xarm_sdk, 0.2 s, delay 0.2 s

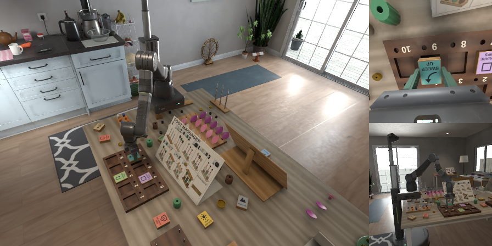R 453 -420 60, 0 0 -100, 100 0 0, 53. Base. Camera 1301 -629 1042, -63 42 -65, 53 84 3
arm.set_servo_cartesian([453.5, -420.3, 60.2, -179.7, -0.1, 89.8])
arm.set_gripper_position(411)
base.move(0.0, 0.0, 0.0)

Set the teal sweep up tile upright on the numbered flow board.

arm.set_servo_cartesian([454.1, -418.3, 60.1, -179.7, -0.1, 89.7])
arm.set_gripper_position(326)
base.move(0.1, 0.0, 0.0)
